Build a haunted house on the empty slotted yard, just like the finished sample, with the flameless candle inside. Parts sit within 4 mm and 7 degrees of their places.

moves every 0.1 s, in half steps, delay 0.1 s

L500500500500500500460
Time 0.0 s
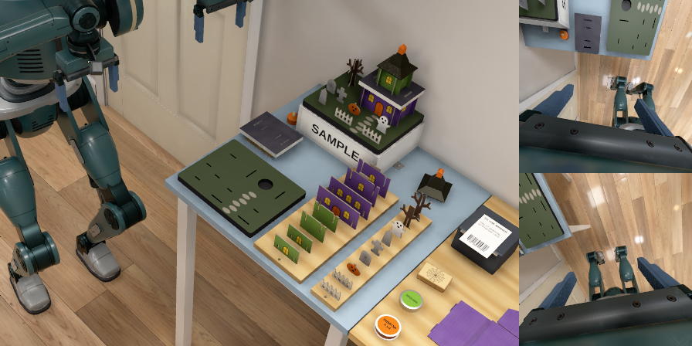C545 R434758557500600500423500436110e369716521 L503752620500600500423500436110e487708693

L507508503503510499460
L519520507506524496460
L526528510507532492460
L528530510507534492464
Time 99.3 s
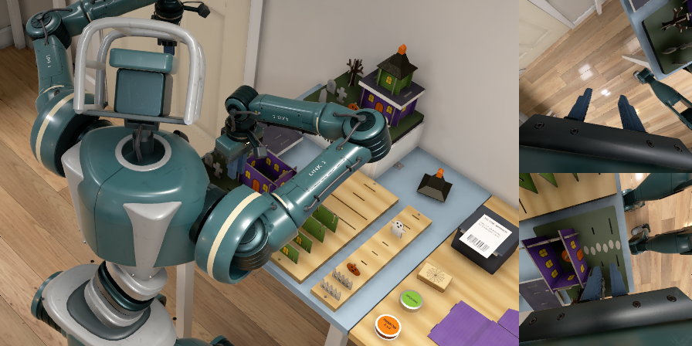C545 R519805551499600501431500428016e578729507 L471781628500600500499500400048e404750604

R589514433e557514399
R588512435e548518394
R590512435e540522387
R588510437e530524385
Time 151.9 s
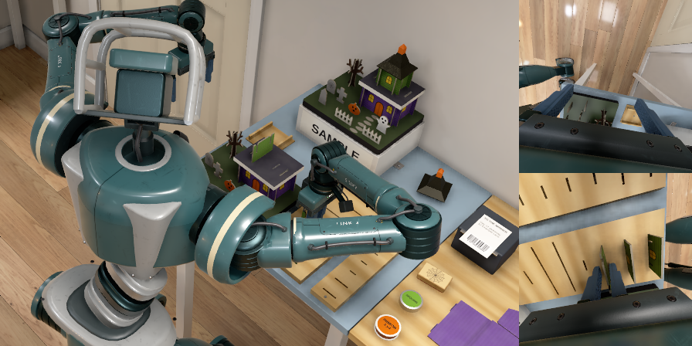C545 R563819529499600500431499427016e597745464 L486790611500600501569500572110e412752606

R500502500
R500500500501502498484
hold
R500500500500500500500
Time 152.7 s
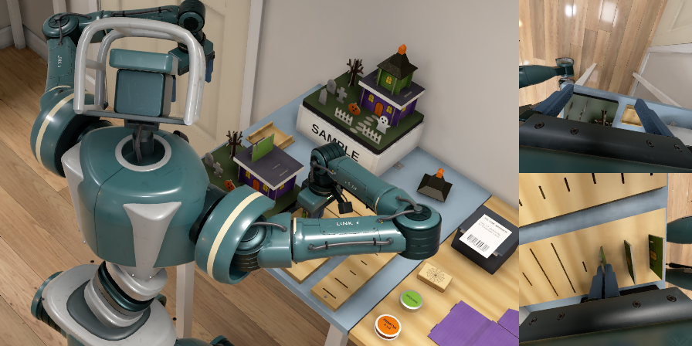C545 R563820529500600500431500428002e597745465 L486790611500600501569500572110e412752606

R498456499500492500500e496480492
R497448501500482500500
R496450505500474500500
R495458509500466500500
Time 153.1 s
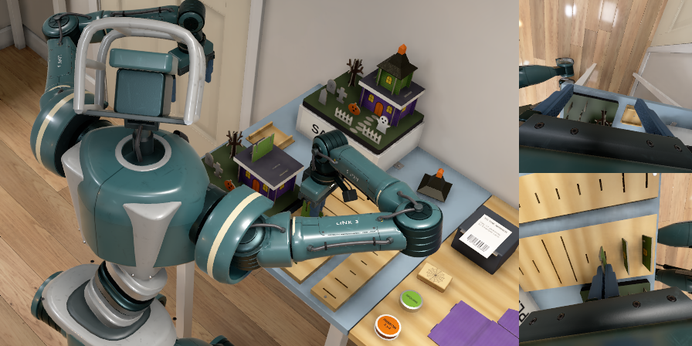C545 R563810530500600500438500422002e596741463 L486790611500600501569500572110e412752606

R491464514500462500500
R489468519500464500500
R485472524500464500500
R481476527500462500500
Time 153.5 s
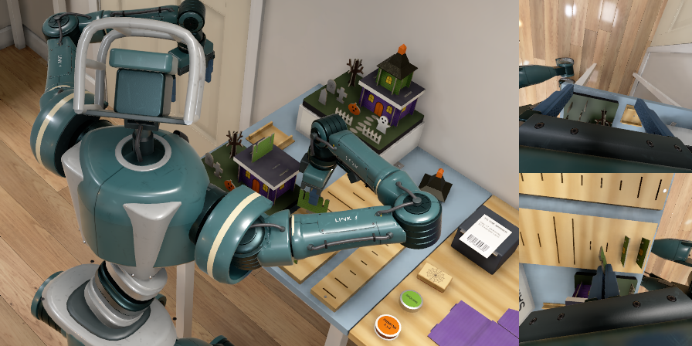C545 R561802533500600500461500408002e595738465 L486790611500600501569500572110e412752606

R481480529500462500500
R480484531500464500500e493486536
R479488533500464500500e490484539
R479490533500464500500
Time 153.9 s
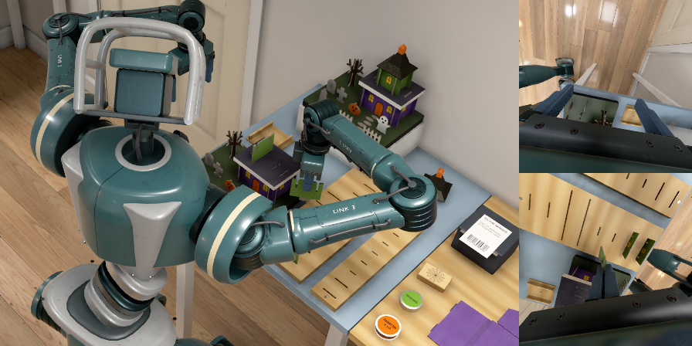C545 R557798539500600500489500401002e594735473 L486790611500600501569500572110e412752606

R477490532500462500500
R479490533500462500500
R479490533500464500500
R477492532500464500500
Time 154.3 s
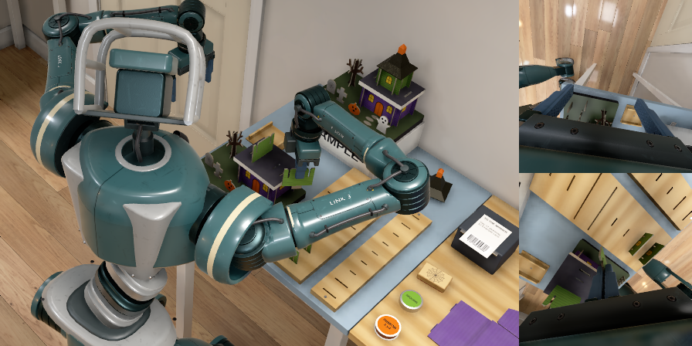C545 R552796547500600500518500402002e592733482 L486790611500600501569500572110e412752606

R477490532502464501500
R479490533502464501500
R479490533500464500500
R477492534500462500500
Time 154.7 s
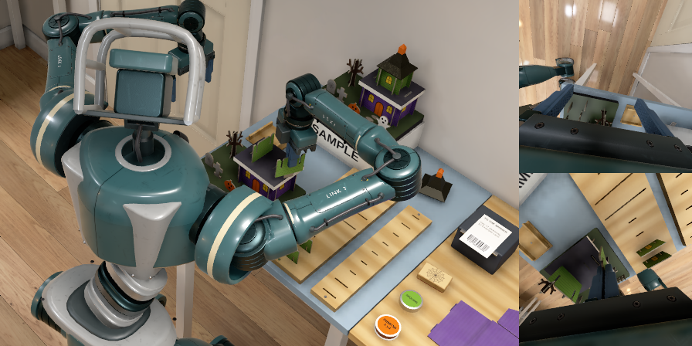C545 R547793554500600500544500410002e589733490 L486790611500600501569500572110e412752606

R477494534500462500500e482494536
R479498533500464500500
R483506528500472500500
R485512522500480500500
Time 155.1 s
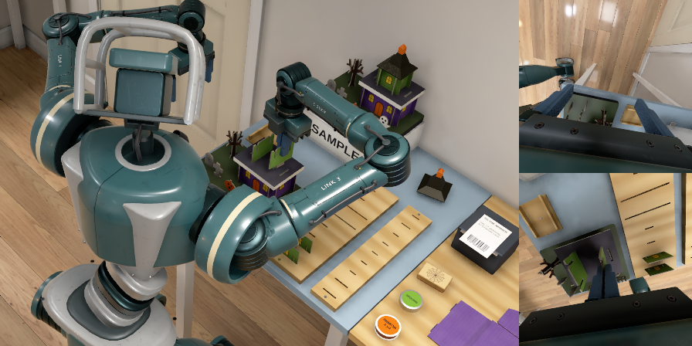C545 R542793561500600499567500426002e585733498 L486790611500600501569500572110e412752606

R491508514502488501500
hold
hold
hold
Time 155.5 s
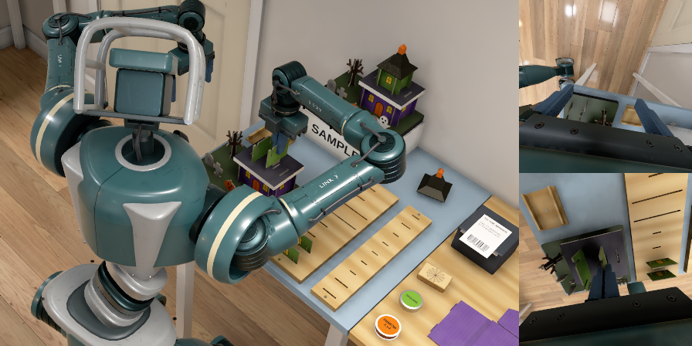C545 R540794563499600500572501431002e584734501 L486790611500600501569500572110e412752606

R503502499
R503506499
R503510499
R500514500
R500518500
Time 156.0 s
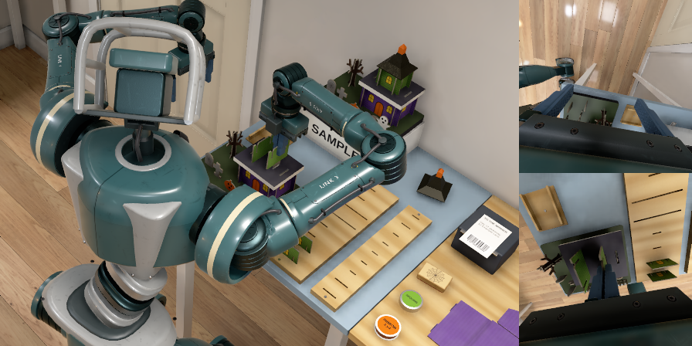C545 R541795563499600500572501431002e584735501 L486790611500600501569500572110e412752606

R500520500
R500514500
hold
hold
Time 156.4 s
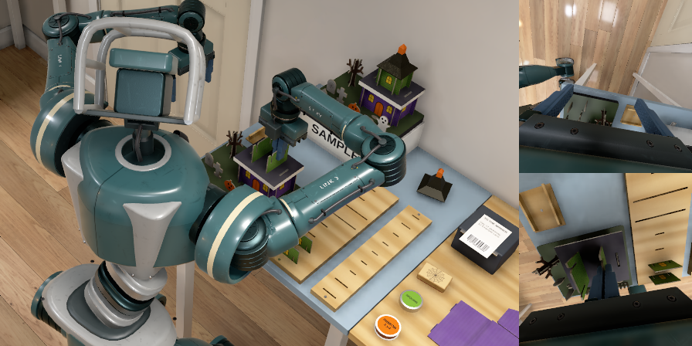C545 R541798563500600500572501431002e584736502 L486790611500600501569500572110e412752606

R500504500498500499514
hold
R500502500500500500500
hold
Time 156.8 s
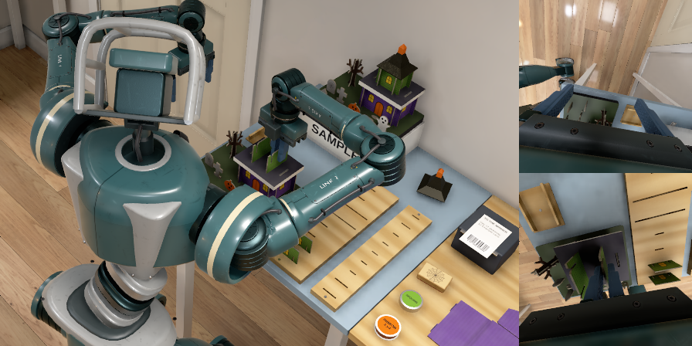C545 R541799563500600499572500431015e584736502 L486790611500600501569500572110e412752606

R500486500
R500464500
R501450496500506500500
R503448493500518500500
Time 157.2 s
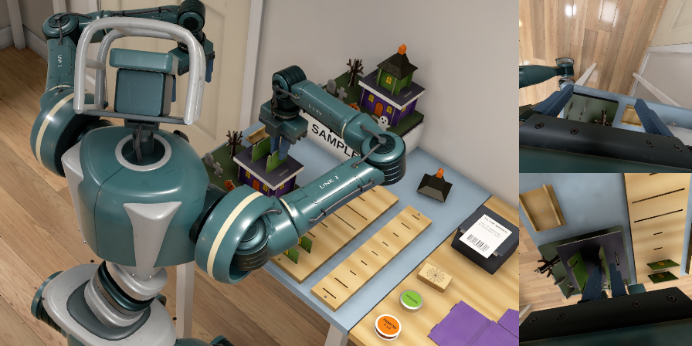C545 R541795563500600500572500431016e584735501 L486790611500600501569500572110e412752606

R504462482500528500500
R509480471500534500500e509480471
R512500462500536500500e513488464
R515512461500536500500e516498463
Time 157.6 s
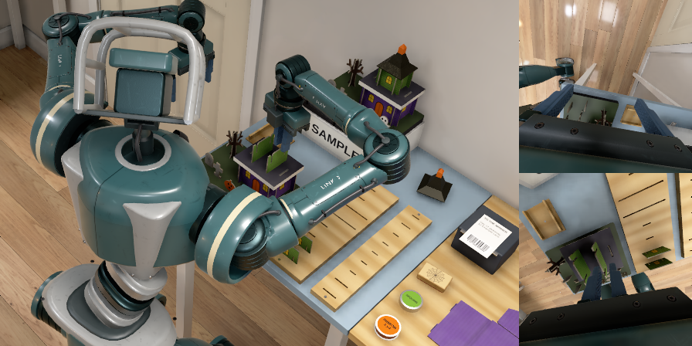C545 R542787559500600500558500418016e585730497 L486790611500600500569500572110e412752606

R514520463500536500500e514504467
R513522464500536500500e514504469
R511524466499536502500
R511524466499536502500
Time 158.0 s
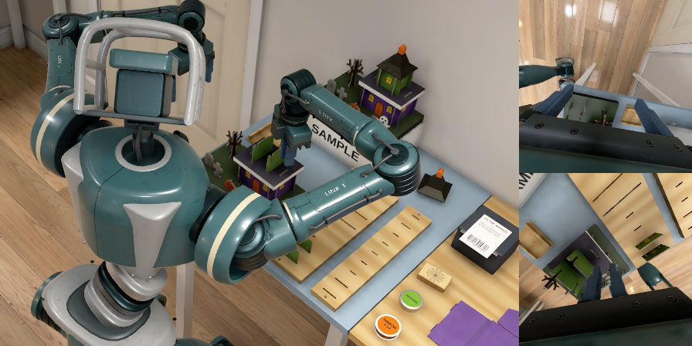C545 R545791551500600500533500406016e588730489 L486790611500600501569500572110e412752606

R511524464498536499500
R511524464498536499500
R513524466500536500500
R513524464500536500500
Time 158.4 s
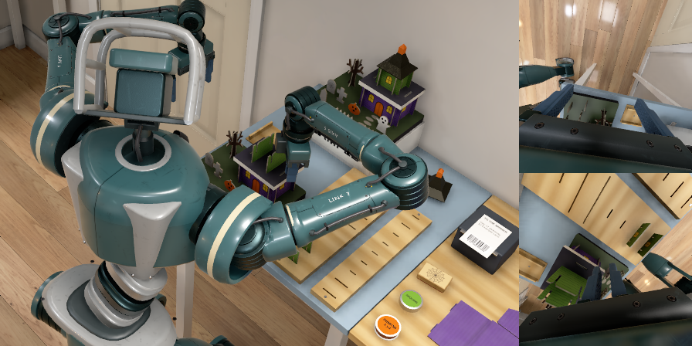C545 R548796543500600500506500400016e591732482 L486790611500600501569500572110e412752606

R511524464500536500500
R511524466500534500500
R513524466500534500500e506506466
R511522466500536500500
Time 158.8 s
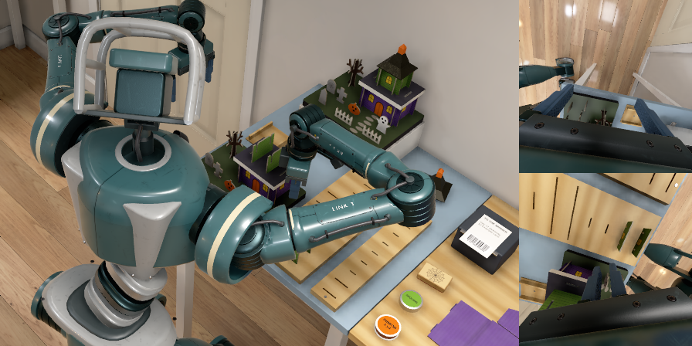C545 R550802535500600500479500402016e594735475 L486790611500600500569500572110e412752606

R511524466500536500500
R513526464500536500500
R513526466500536500500
R510528467498536499500
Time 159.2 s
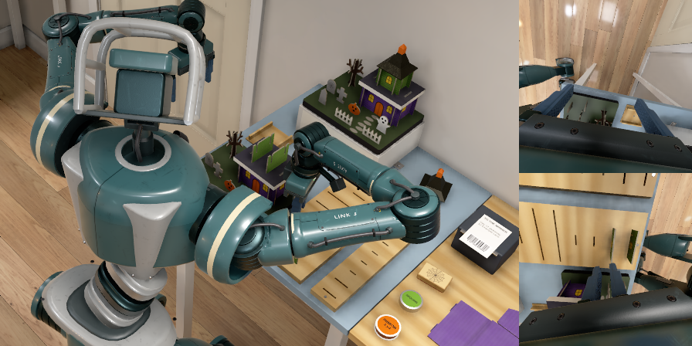C545 R553807528500600501453500412016e595738467 L486790611500600500569500572110e412752606

R509530471498532499500
R508532478500526500500
R506526485500518500500
hold
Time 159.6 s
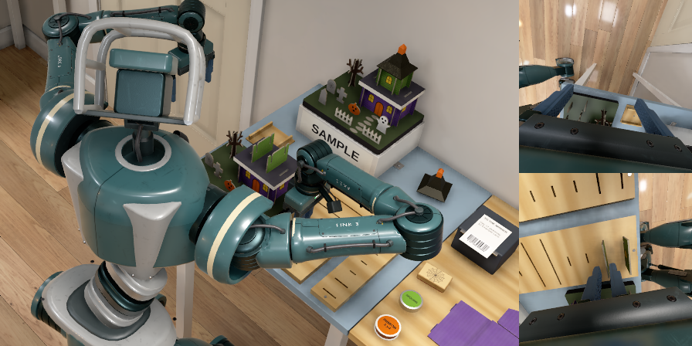C545 R555813522500600500433500426016e596742461 L486790611500600501569500572110e412752606

hold
hold
R500512500
R501524503e502502507
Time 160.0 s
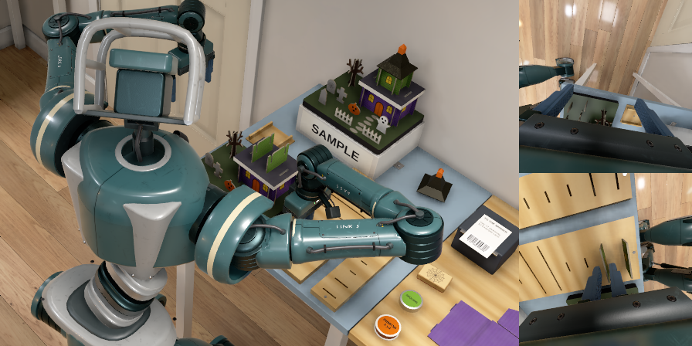C545 R555815521500600500431500428016e596742460 L486790611500600501569500572110e412752606

R501530503
R500530500
R500524500
R500516500
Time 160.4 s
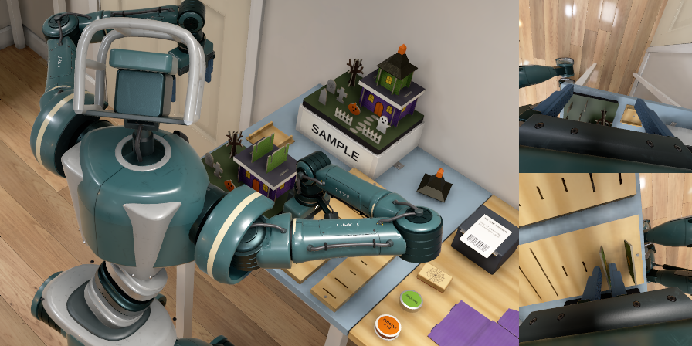C545 R555821521500600500431500428016e597744462 L486790611500600501569500572110e412752606

R500508500
hold
hold
R500500500500500500484
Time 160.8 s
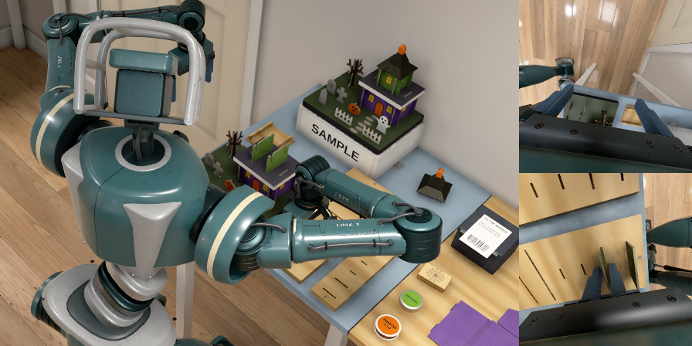C545 R555823521500600500431500428016e597745462 L486790611500600501569500572110e412752606

hold
hold
hold
R500498500
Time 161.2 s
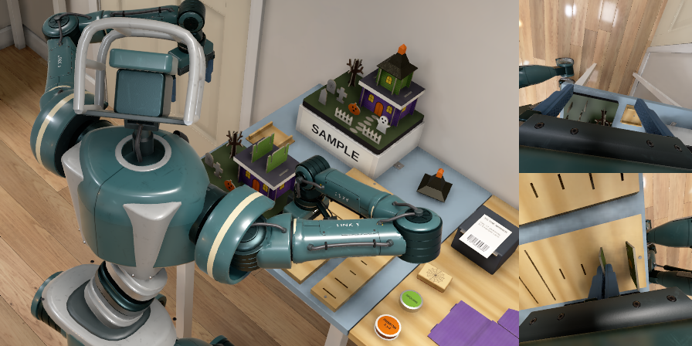C545 R555823521500600500431500428002e597745462 L486790611500600501569500572110e412752606

R500486500
R500468500
R500444500
R500424500
